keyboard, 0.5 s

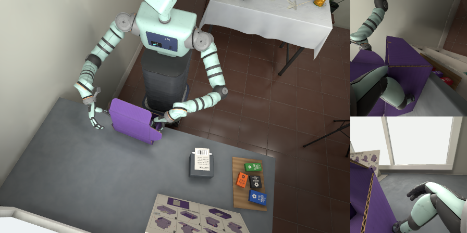R -309 936 424, 72 65 -26, -34 0 -94, 63, tips 11 1 104, 18 77 105, 4 76 105. L -47 1040 419, -18 82 -54, 96 3 -27, 3, tips 5 -28 102, 16 -42 102, 1 -45 104. Base. Camera 1863, 5 90 44, 100 -6 0

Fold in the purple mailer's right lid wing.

R> d32 r12 w8 e2 x21 thumb -1 13 0 index 0 -8 0 middle 0 -8 0 L> x3
